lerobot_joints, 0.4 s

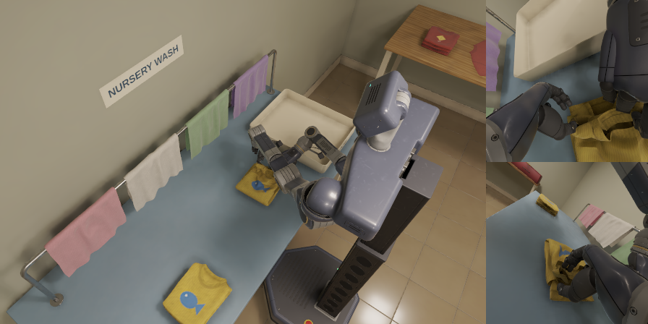R joints 9 0 17 84 58 -93 -100, 374 -158 852, 11 35 -93, 30 88 37, 31, tips 15 23 124, 24 70 125, 7 70 125, -10 40 66, -22 39 60. L joints -41 57 19 20 -3 -61 -43, 506 -164 853, -9 30 -95, -28 91 31, 31, tips 15 -23 124, 23 -69 125, 6 -70 125, -10 -40 66, -22 -39 60. Torso joints 699. Base. Camera -16 781 2218, 34 -51 -79, -82 -58 3
{"right_j1.pos": 8.9, "right_j2.pos": -0.5, "right_j3.pos": 17.5, "right_j4.pos": 83.6, "right_j5.pos": 58.1, "right_j6.pos": -93.2, "right_j7.pos": -100.0, "right_grip.pos": 33, "right_thumb_x.pos": 15.2, "right_thumb_y.pos": 23.3, "right_thumb_z.pos": 124.0, "right_index_x.pos": 23.7, "right_index_y.pos": 69.8, "right_index_z.pos": 125.0, "right_middle_x.pos": 6.6, "right_middle_y.pos": 69.7, "right_middle_z.pos": 125.2, "right_ring_x.pos": -9.7, "right_ring_y.pos": 40.2, "right_ring_z.pos": 66.0, "right_little_x.pos": -21.5, "right_little_y.pos": 38.9, "right_little_z.pos": 59.6, "left_j1.pos": -41.1, "left_j2.pos": 57.2, "left_j3.pos": 19.4, "left_j4.pos": 19.7, "left_j5.pos": -3.5, "left_j6.pos": -61.3, "left_j7.pos": -43.3, "left_grip.pos": 32, "left_thumb_x.pos": 15.0, "left_thumb_y.pos": -23.4, "left_thumb_z.pos": 124.2, "left_index_x.pos": 23.4, "left_index_y.pos": -69.5, "left_index_z.pos": 125.0, "left_middle_x.pos": 6.3, "left_middle_y.pos": -69.6, "left_middle_z.pos": 124.8, "left_ring_x.pos": -10.2, "left_ring_y.pos": -40.1, "left_ring_z.pos": 65.9, "left_little_x.pos": -21.7, "left_little_y.pos": -39.1, "left_little_z.pos": 59.8, "t1.pos": 698.9, "forward.pos": 0.0, "left.pos": 0.0, "turn_left.pos": 0.0}

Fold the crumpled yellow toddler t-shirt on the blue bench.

{"right_j1.pos": 9.5, "right_j2.pos": -0.4, "right_j3.pos": 18.0, "right_j4.pos": 84.3, "right_j5.pos": 57.9, "right_j6.pos": -94.6, "right_j7.pos": -99.9, "right_grip.pos": 33, "right_thumb_x.pos": 15.2, "right_thumb_y.pos": 23.2, "right_thumb_z.pos": 124.5, "right_index_x.pos": 23.7, "right_index_y.pos": 69.8, "right_index_z.pos": 125.0, "right_middle_x.pos": 6.6, "right_middle_y.pos": 69.6, "right_middle_z.pos": 125.3, "right_ring_x.pos": -9.8, "right_ring_y.pos": 40.4, "right_ring_z.pos": 65.8, "right_little_x.pos": -21.1, "right_little_y.pos": 39.7, "right_little_z.pos": 58.9, "left_j1.pos": -41.2, "left_j2.pos": 59.1, "left_j3.pos": 19.1, "left_j4.pos": 16.9, "left_j5.pos": -3.8, "left_j6.pos": -60.3, "left_j7.pos": -42.3, "left_grip.pos": 33, "left_thumb_x.pos": 15.0, "left_thumb_y.pos": -23.2, "left_thumb_z.pos": 124.1, "left_index_x.pos": 23.5, "left_index_y.pos": -69.9, "left_index_z.pos": 125.0, "left_middle_x.pos": 6.3, "left_middle_y.pos": -69.5, "left_middle_z.pos": 124.9, "left_ring_x.pos": -10.2, "left_ring_y.pos": -40.1, "left_ring_z.pos": 65.9, "left_little_x.pos": -21.4, "left_little_y.pos": -39.2, "left_little_z.pos": 59.9, "t1.pos": 698.9, "forward.pos": 0.1, "left.pos": 0.2, "turn_left.pos": 0.0}
